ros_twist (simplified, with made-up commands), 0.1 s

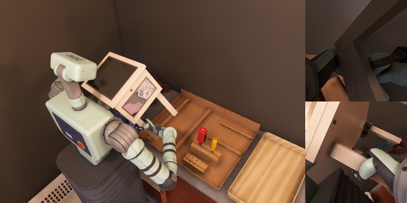R 237 -54 330, -75 66 -2, 66 75 7, 0, tips 8 30 99, 16 44 99, 4 38 100. L 441 134 405, -48 -88 -4, -87 48 -9, 0, tips 4 -35 97, 17 -41 99, 4 -43 102. Base. Camera -327 -787 1373, 51 51 -69, 64 -76 -9

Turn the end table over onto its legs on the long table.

right_twist: {linear: {x: -0.030, y: -0.009, z: 0.034}, angular: {x: -0.10, y: 0.18, z: 0.01}}
right_gripper: {position: 0.000}
right_thumb: {thumb_x: 0.000, thumb_y: 0.000, thumb_z: 0.000}
right_index: {index_x: 0.000, index_y: 0.000, index_z: 0.000}
right_middle: {middle_x: 0.000, middle_y: 0.000, middle_z: 0.000}
left_twist: {linear: {x: -0.019, y: -0.006, z: -0.019}, angular: {x: -0.07, y: 0.19, z: -0.02}}
left_gripper: {position: 0.000}
left_thumb: {thumb_x: 0.000, thumb_y: 0.000, thumb_z: 0.000}
left_index: {index_x: 0.000, index_y: 0.000, index_z: 0.000}
left_middle: {middle_x: 0.000, middle_y: 0.000, middle_z: 0.000}
cmd_vel: {linear: {x: 0.000, y: 0.000}, angular: {z: 0.00}}
